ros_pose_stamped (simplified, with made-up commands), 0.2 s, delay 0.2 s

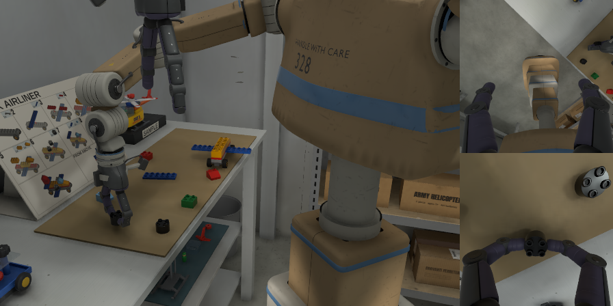R 439 -270 827, 0 0 -100, -24 97 0, 26, tips 0 -22 129, 0 20 129. L 408 46 1195, 0 0 -100, 0 -100 0, 126, tips 0 75 146, 0 -74 147. Base. Camera 564 601 1326, -39 -84 -36, -91 42 0
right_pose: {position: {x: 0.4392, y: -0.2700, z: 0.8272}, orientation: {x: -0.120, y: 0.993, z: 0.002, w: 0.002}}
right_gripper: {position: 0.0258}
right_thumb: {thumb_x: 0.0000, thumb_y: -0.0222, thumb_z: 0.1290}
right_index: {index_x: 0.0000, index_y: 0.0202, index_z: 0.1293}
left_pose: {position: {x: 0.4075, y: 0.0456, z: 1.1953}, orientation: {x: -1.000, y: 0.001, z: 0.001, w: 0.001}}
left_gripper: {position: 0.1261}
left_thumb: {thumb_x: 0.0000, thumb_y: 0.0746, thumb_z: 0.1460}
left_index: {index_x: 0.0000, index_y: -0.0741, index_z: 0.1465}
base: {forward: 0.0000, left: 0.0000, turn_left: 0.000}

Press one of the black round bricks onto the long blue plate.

right_pose: {position: {x: 0.3602, y: -0.3381, z: 0.8548}, orientation: {x: -0.018, y: 1.000, z: 0.001, w: -0.003}}
right_gripper: {position: 0.0112}
right_thumb: {thumb_x: 0.0000, thumb_y: -0.0064, thumb_z: 0.1202}
right_index: {index_x: 0.0000, index_y: -0.0043, index_z: 0.1143}
left_pose: {position: {x: 0.4069, y: 0.0446, z: 1.1956}, orientation: {x: -1.000, y: 0.001, z: 0.001, w: 0.001}}
base: {forward: 0.0002, left: 0.0001, turn_left: 0.000}
